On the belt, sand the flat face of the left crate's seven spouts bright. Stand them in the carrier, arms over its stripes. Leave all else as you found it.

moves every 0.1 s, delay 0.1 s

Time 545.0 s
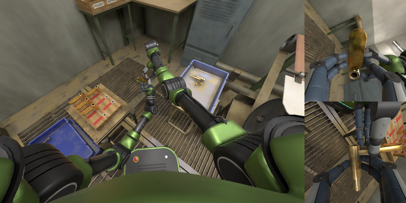C559 R490653401458586472418451470021t500481645i512519646m488518646e527601330 L486650390464504593540410519034t500526646i512474646m488476647e456656259 E496558

Lt500500499i500504501m500506500
Lt500495498i500503499m500505498
Lt500481493i500512496m500514495
Lt500470487i500521492m500522491
Lt500467484i500524491m500526489
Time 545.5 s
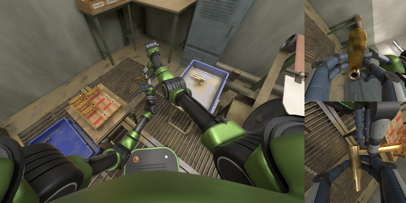C559 R490653401458586472418451470021t500481645i512519646m488519646e527601330 L486650390464504593540410519029t500523645i512477646m488479647e456656259 E496558

Li500525490
hold
Lm500527488
hold
hold
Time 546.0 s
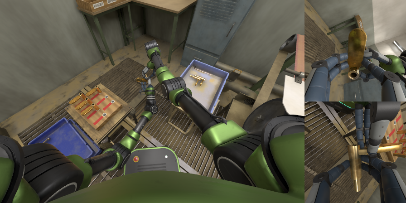C559 R490653401458586472418451470021t500481645i512519646m488519646e527601330 L486650390464504593540410519027t500522644i512477646m488479647e456656259 E496558

hold
hold
B501499500
B507494502
B517484504
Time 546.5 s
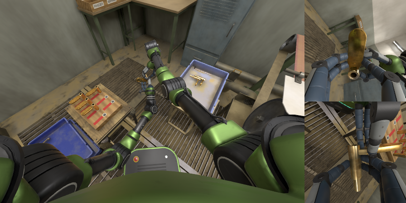C559 R490653401458586472418451470021t500481645i512519646m488519646e527601330 L486650390464504593540410519027t500522644i512477646m488479647e456656259 E496558

B529474507
B538466509
B542462511
B540463511
B534468509
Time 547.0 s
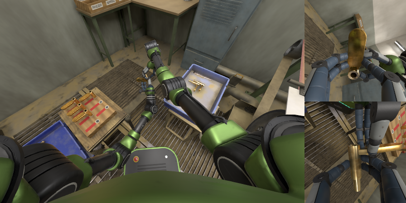C558 R491652403458586471419451470021t500481645i512519646m488519646e526599329 L487649392464504593540410520027t500522644i512477646m488479647e456654259 E496558

B525478506
B512489503
Lt500470486
hold
hold
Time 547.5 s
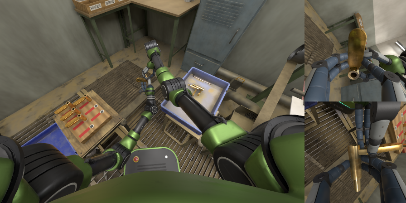C559 R488652400458586471419451469021t500481645i512519646m488519646e526601328 L484649388464504593540410520027t500522644i512477646m488479647e456655257 E496558

hold
hold
hold
hold
hold
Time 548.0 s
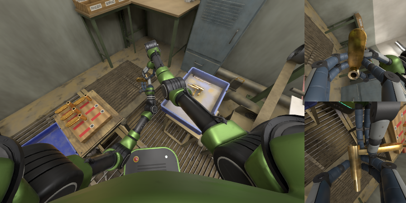C559 R489652401458586471419451469021t500481645i512519646m488519646e527600330 L485650389464504593540410520027t500522644i512477646m488479647e457655258 E496558

hold
L500499499
Rt500520492i500482493
hold
hold
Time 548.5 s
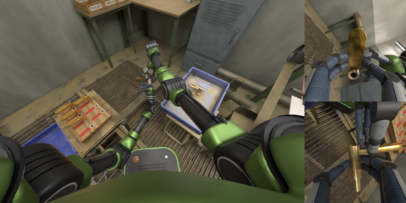C559 R489652401458586471419451469021t500481645i512519646m488519646e527600330 L485650389464504593540410520027t500522644i512477646m488479647e457655258 E496558

hold
hold
hold
Li500526489
hold
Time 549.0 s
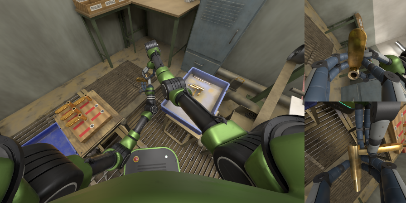C559 R489652401458586471419451469021t500481645i512519646m488519646e527600330 L485650389464504593540410520027t500522644i512477646m488479647e457655259 E496558

hold
hold
hold
hold
hold
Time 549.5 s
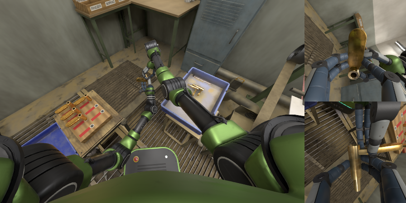C559 R489652401458586471419451469021t500481645i512519646m488519646e527600330 L485650389464504593540410520027t500522644i512477646m488479647e457655259 E496558

hold
hold
hold
hold
hold
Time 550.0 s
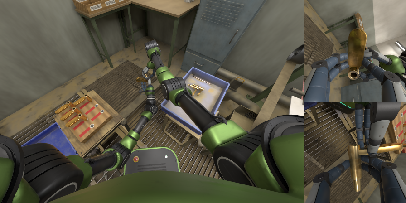C559 R489652401458586471419451469021t500481645i512519646m488519646e527600330 L485650389464504593540410520027t500522644i512477646m488479647e457655259 E496558

hold
hold
R500499498t500511496i500489496m500491497 Lt500473489i500524490m500525489
Rt500501500i500499500m500499500 Lt500475490i500522491m500523490
Rt500499500i500501500m500501500 Lt500477491i500521492m500522491
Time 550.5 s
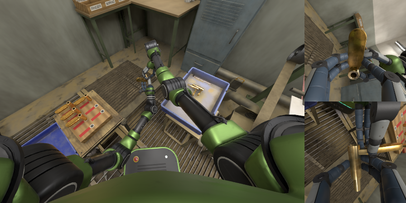C559 R489652401458586471419451469022t500480645i512519646m488519646e527600330 L485650389464504593540410520027t500523644i512477646m488479647e457655259 E496558

Rt500498500i500503500m500503500 Lt500477492i500520493m500521492
Rt500497500i500504500m500504500 Lt500478492i500519493m500520492
Rt500494500i500507500m500507500 Lt500479492
Rt500493500m500506500 Li500518493
Rt500495500 Lt500479493m500519493
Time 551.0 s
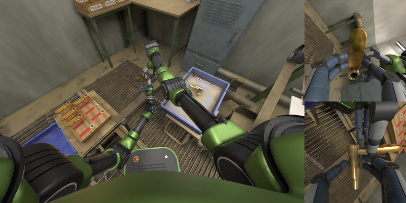C559 R489652401458586471419450469034t500474646i512525646m488525647e527600330 L485650389464505593540410520028t500523645i512477646m488479646e457655258 E496558

Rt500498500m500502500
Lt500480493
hold
hold
hold
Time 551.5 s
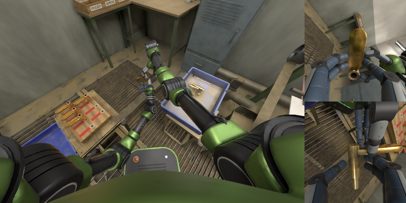C559 R489652401458586471419450469040t500471646i512528646m488528647e527600330 L485650389464505593540410520028t500523645i512477646m488479646e457655258 E496558

hold
R503494501 L497503497
R508483504 L491513494500499499500
R519476508501499499500 L479518488499497496500
R535478512502497498500 L466514482497492491500
